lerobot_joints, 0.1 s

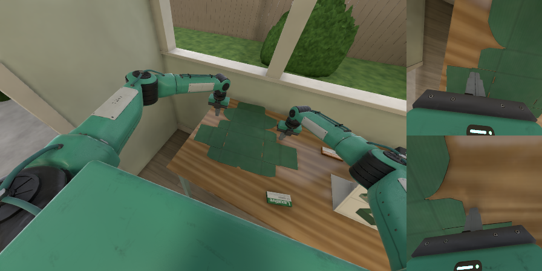R joints 70 22 -89 45 81 -72 23, 761 -251 12, 0 0 -100, 2 -100 0, 0. L joints 82 21 -100 61 90 -76 41, 735 159 104, -1 1 -100, 1 -100 -1, 0. Torso joints 682. Base. Camera 125 27 686, 57 21 -79, 35 -94 0
{"right_j1.pos": 70.3, "right_j2.pos": 21.6, "right_j3.pos": -88.6, "right_j4.pos": 44.8, "right_j5.pos": 80.8, "right_j6.pos": -72.5, "right_j7.pos": 23.4, "right_grip.pos": 0, "left_j1.pos": 82.4, "left_j2.pos": 20.9, "left_j3.pos": -100.2, "left_j4.pos": 60.7, "left_j5.pos": 89.8, "left_j6.pos": -75.7, "left_j7.pos": 41.1, "left_grip.pos": 0, "t1.pos": 682.2, "forward.pos": 0.0, "left.pos": 0.0, "turn_left.pos": 0.0}

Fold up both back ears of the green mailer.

{"right_j1.pos": 69.7, "right_j2.pos": 21.3, "right_j3.pos": -88.7, "right_j4.pos": 44.2, "right_j5.pos": 80.7, "right_j6.pos": -71.9, "right_j7.pos": 23.1, "right_grip.pos": 0, "left_j1.pos": 79.1, "left_j2.pos": 14.9, "left_j3.pos": -100.5, "left_j4.pos": 51.4, "left_j5.pos": 89.3, "left_j6.pos": -73.0, "left_j7.pos": 38.2, "left_grip.pos": 0, "t1.pos": 681.4, "forward.pos": 0.0, "left.pos": 0.0, "turn_left.pos": 0.0}
